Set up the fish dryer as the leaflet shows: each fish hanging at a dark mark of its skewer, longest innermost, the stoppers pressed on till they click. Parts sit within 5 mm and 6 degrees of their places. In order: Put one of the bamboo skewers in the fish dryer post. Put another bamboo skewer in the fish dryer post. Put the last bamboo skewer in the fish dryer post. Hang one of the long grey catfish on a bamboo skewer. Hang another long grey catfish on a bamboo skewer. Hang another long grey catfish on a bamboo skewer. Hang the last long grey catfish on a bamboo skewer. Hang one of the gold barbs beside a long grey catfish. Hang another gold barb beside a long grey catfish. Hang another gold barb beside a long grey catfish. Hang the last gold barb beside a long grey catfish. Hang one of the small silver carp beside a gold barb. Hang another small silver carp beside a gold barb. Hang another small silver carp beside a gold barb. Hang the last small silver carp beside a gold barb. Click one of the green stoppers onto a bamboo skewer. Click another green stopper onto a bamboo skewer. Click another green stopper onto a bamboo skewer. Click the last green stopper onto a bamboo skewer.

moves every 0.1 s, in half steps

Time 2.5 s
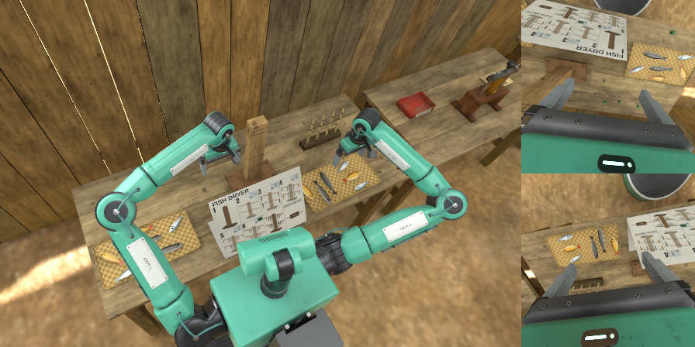C556 R598765444500600500412500452110e665738385 L479757423500600499412499453110e415716357

R499498496 L499498496500500500460
R500518500 L488506494500496500460
R499548506 L471516491500490500460
R498580514 L450528489500484500460
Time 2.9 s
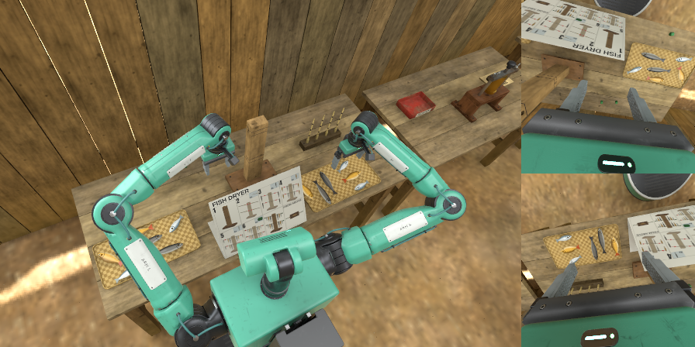C556 R598772445500600500412500452110e666741387 L476759422499600499414499449058e413717356

R495600521e508548521 L437536484500480500461
R488608528e503542525 L423542479502474499500
R484606532 L416546477502470499500
R480600534 L410550474500468500500e443524452
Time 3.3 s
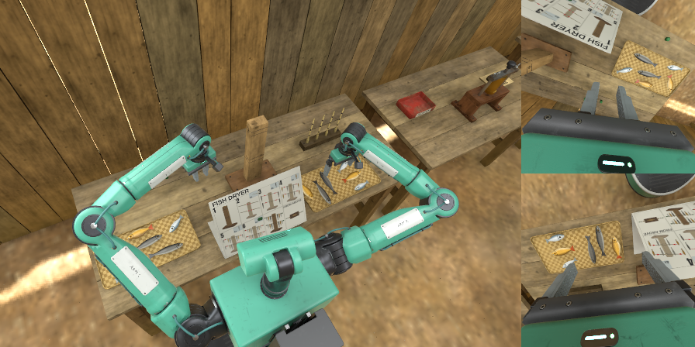C556 R596792451500600499412499452110e667751392 L462767419500600500423500436029e402721348

R480592537 L405554475500468500500e443526450
R485572531 L413548479500472500500e450526455
R491546519 L431538484500476500500
R496522508 L458522486500486500500
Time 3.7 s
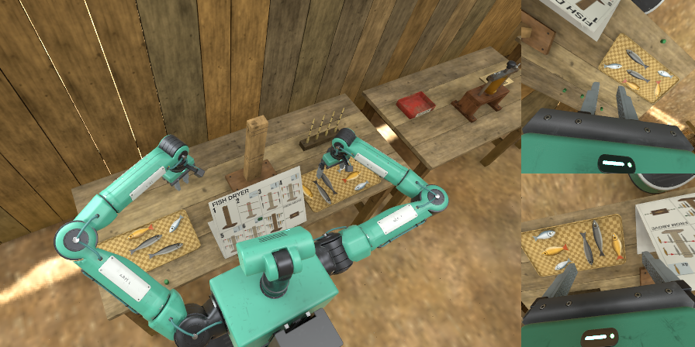C556 R593807458500600499412499452110e666760399 L445777415500600500438500421029e391726339

R500508500 L483508490500494500500
hold
hold
hold
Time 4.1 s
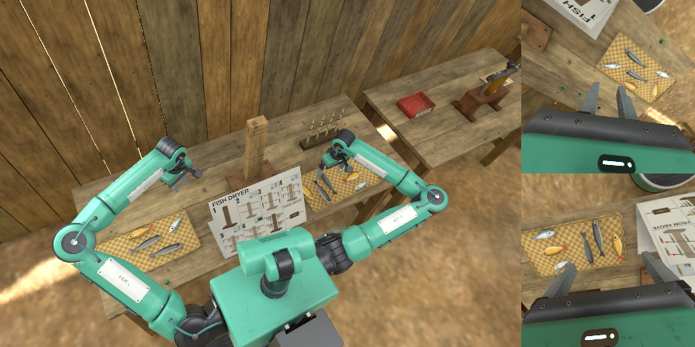C556 R593809458500600500412499452110e665760399 L443779414500600499440500420029e390727337

hold
R499496496
R498494494 L498496494
hold
hold
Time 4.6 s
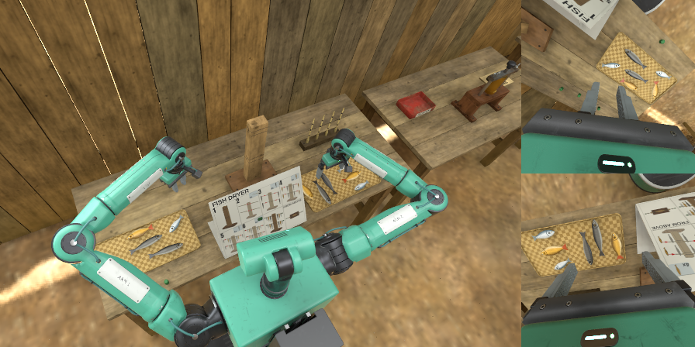C556 R593808458500600500412499452110e665760399 L443778414500600499440500420029e390727337

hold
hold
B501496499
B502489496
B503479493
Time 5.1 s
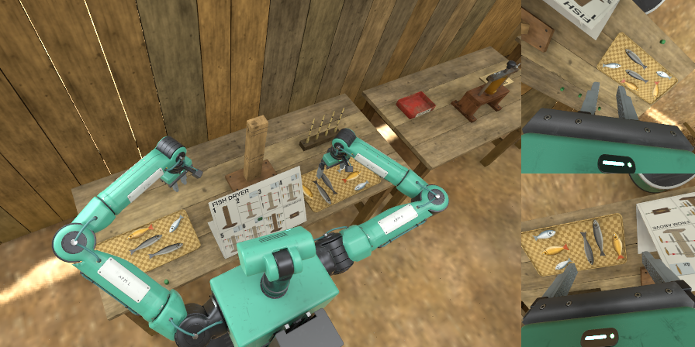C556 R594808458500600500412500453110e667760400 L444778415501600500440500420029e392727339

B505470490
B506461487
B507454485
R503500498 B508447483
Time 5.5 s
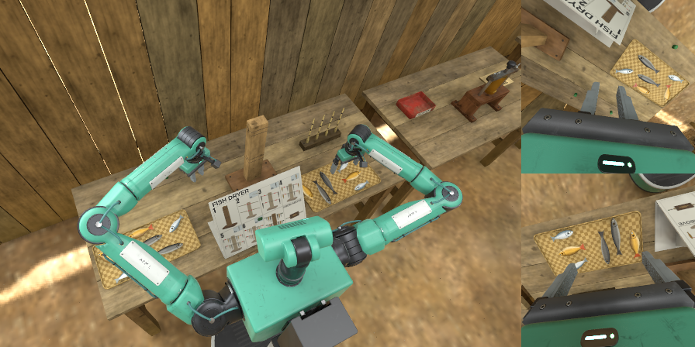C556 R612808465500600500410500456110e683760404 L460778427500600499437500422029e405727353

B509441480
B509436478
B510433477
B510430476
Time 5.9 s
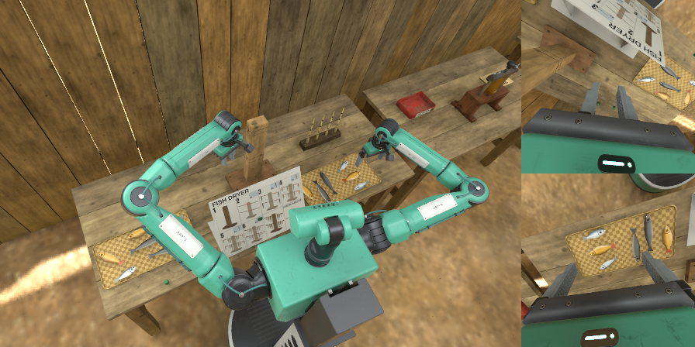C556 R639808474500600500408500461110e709760410 L485778444500600499433500426029e429727376

B511428476
B511428476
B511428476
B510430476
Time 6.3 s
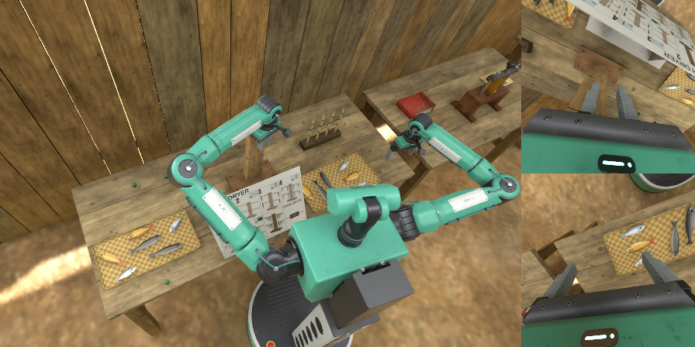C556 R679808485500600500405499468110e741760415 L524778467500600499427500431029e459727400

B509434478
B509439479
B508444481
B508451483
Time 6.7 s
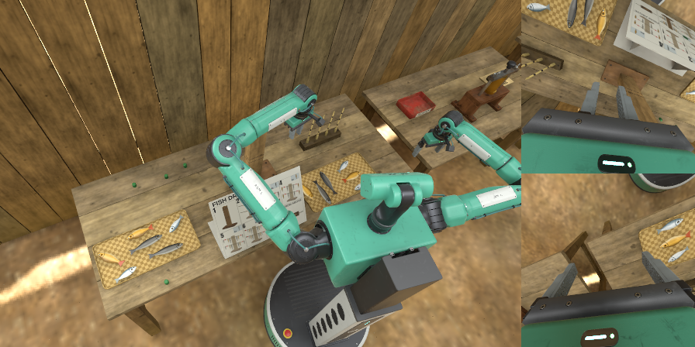C556 R708808490499600500404499473110e768760417 L552778481500600499424500435029e485727420

B507458486
B506466489
B504474492
B502483494
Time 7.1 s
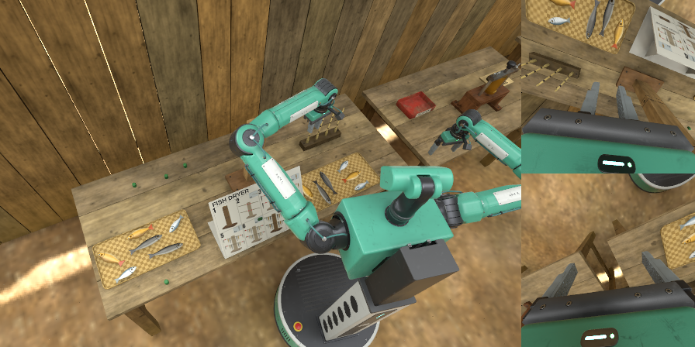C556 R729809494499600500403499477110e784760418 L573778491500600499421499438029e501727430

hold
hold
hold
hold
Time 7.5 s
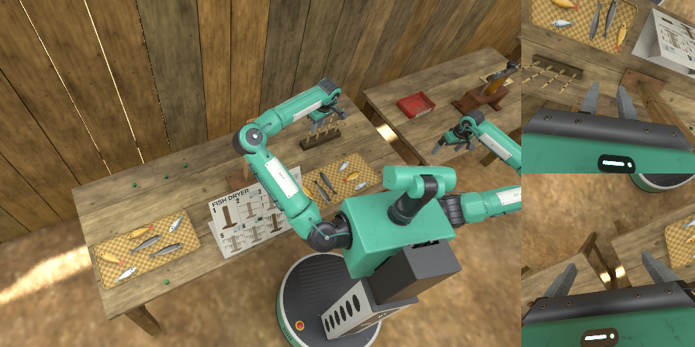C556 R731808493500600500403499478110e786760418 L575778491500600499421500439029e503727431

hold
hold
hold
hold
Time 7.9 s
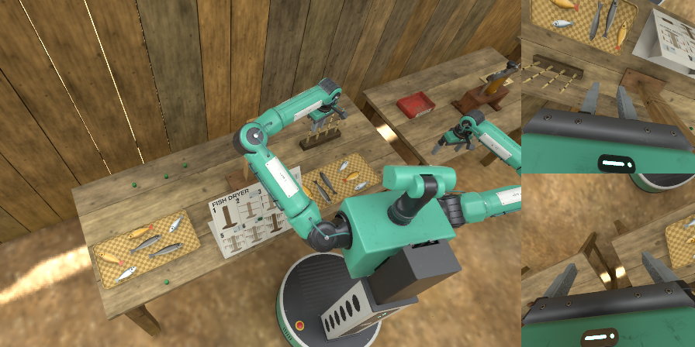C556 R732808494499600500403499478110e786760418 L575778492500600499421500439029e504727432

L510516527500490500500
L525536561500480500500
R500500500 L537550584500472500500
L540554592500470500500
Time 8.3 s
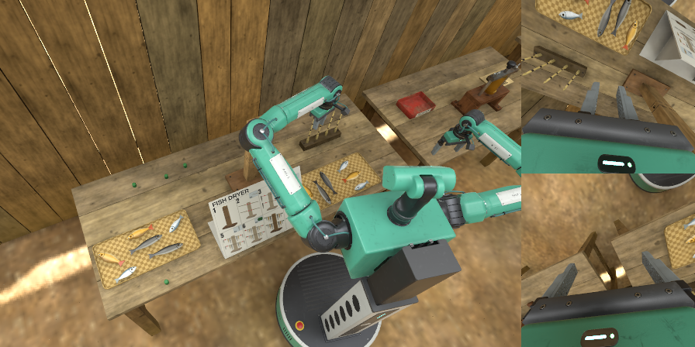C556 R731808494500600500403500478110e786761418 L580785502500600499429499430029e511730440

L540554592500468500500e574524565
L537554592503468500500e578526562
L537552592503468500500e581534560
L538554593503468500500e586542561
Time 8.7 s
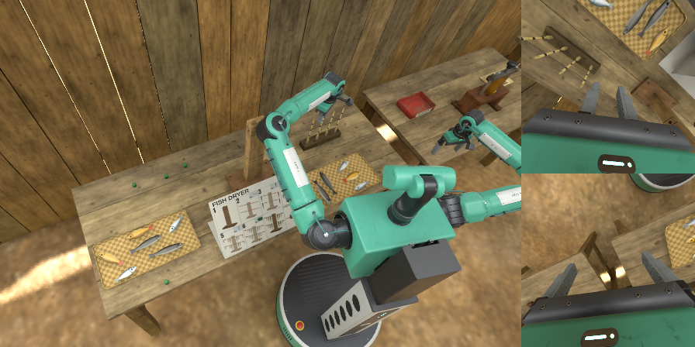C556 R731808494500600500403500478110e786761418 L588796522500600499446499416029e526735453

L540554595503468500500e594548558
L538554593503470500500e599554554
L535548581502472499500e595556545
L528538566502476499500
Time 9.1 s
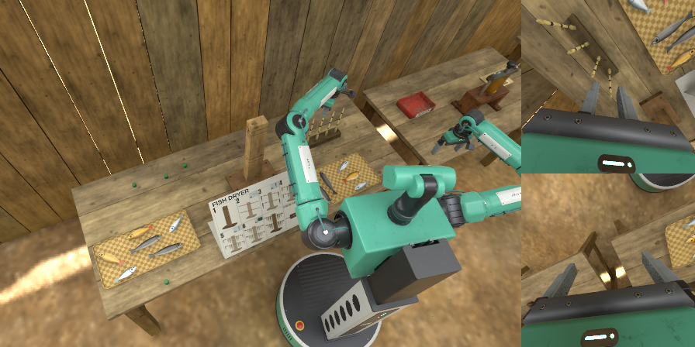C556 R731808494500600500403500478110e786760418 L596807541500600499466499406029e545745463

L516520538
L504506512503496500500
hold
hold
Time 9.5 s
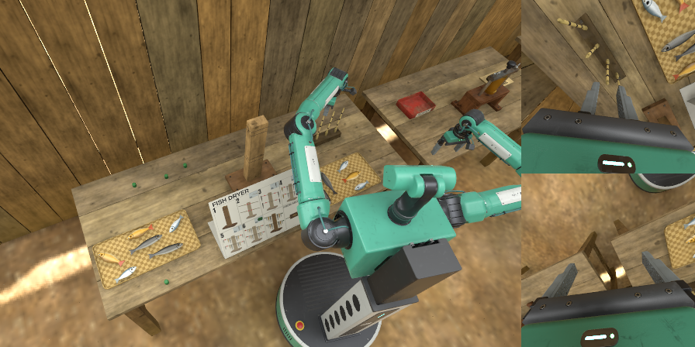C556 R731808494499600500403499478110e786760418 L598810546500600499471499404029e551749466

L499498498
hold
R500500497
R500500497
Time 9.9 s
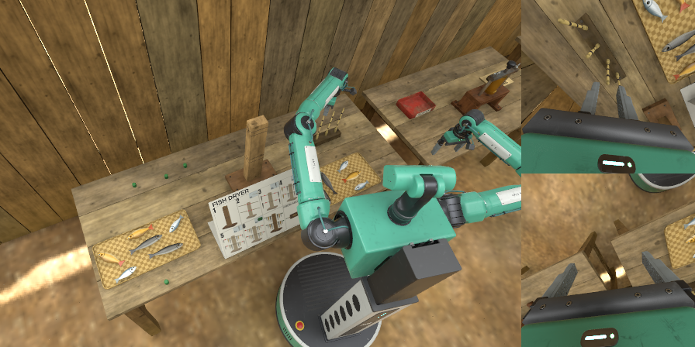C556 R731808494499600500403499478110e786760418 L598810547500600500471499404029e551749466

R500498497
hold
hold
L496536498
L496574498499500498500
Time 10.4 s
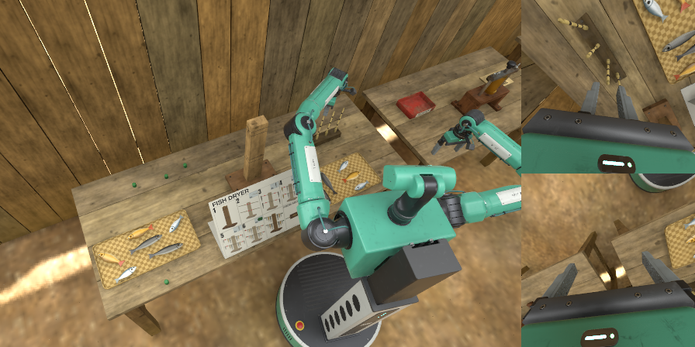C556 R732808494499600500403499478110e786760418 L598812547500600500471500404029e551750466

L496598498
L499590498
L499566496
L499538496
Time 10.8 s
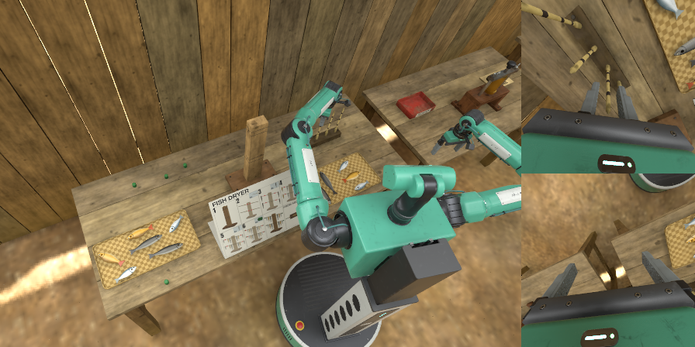C556 R732809494500600500403499478110e786760418 L598831547500600499471499404029e550760468

L498514497
L498504497
hold
L498498497500500500470
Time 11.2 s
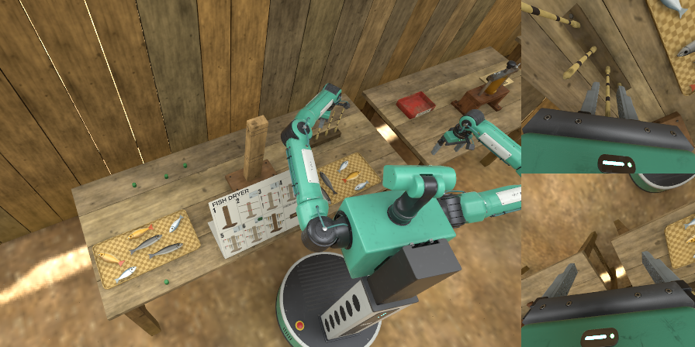C556 R732809494500600500403499478110e786760418 L598833546500600499471499404029e550761468

hold
hold
hold
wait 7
L499496496
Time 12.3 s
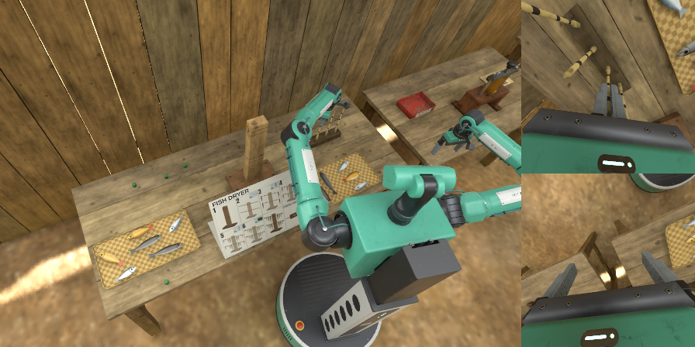C556 R732809494499600500403499478110e786760418 L598833546500600499471499404005e550761468

hold
hold
hold
L499476496
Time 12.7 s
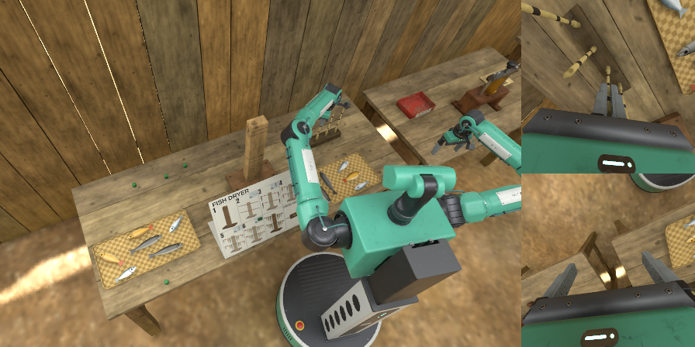C556 R732809494500600500403499478110e786760418 L598833546500600499471499404005e550761468

L499454496
L499442496
R500498497500502500460 L493444498
R512500506500510500460 L468434504
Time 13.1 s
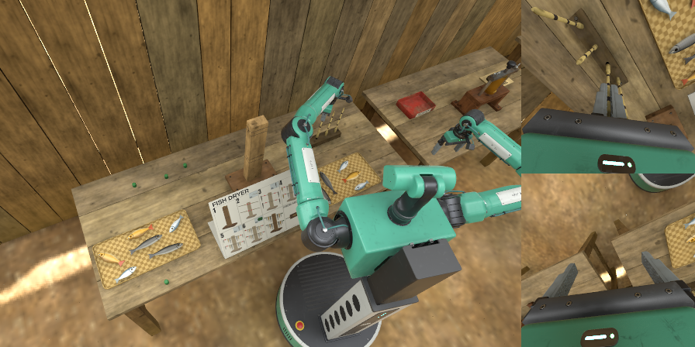C556 R732809494499600500402499479098e786760418 L597821546500600499471499404005e550756467

R525500517500518500460 L440426509e485466489
R531498519500522500460 L415426502
R533494518502522499461 L404430491
R538494512502522499500 L400436479
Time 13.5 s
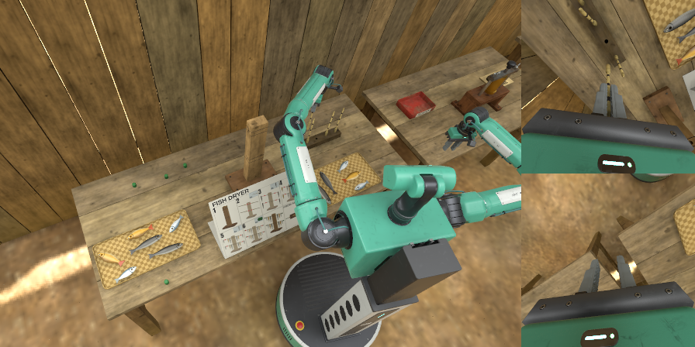C556 R739808499499600500400499494030e786761418 L580807547500600499471499404005e541748463

R542498507502520499500 L403440472
R542502497500516500500 L415448465
R537504493500514500500 L431456466
R524502492 L459474478
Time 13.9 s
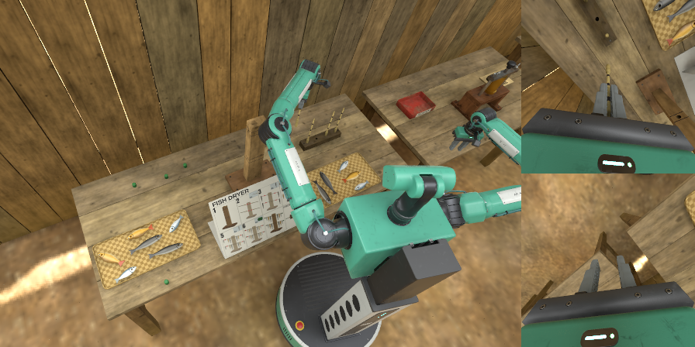C556 R747809499499600500400499506030e785753414 L563797540500600499471499404005e527742456

R509500496
hold
hold
hold
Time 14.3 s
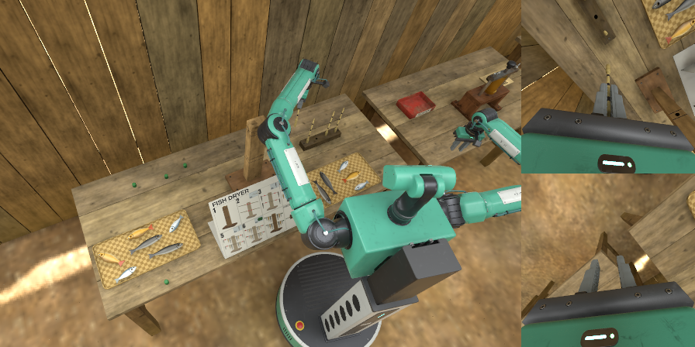C556 R748810499499600500400499506030e785753413 L563797540500600499471499404005e526741455

hold
R496496495 L496498495
R494496495
L498498497
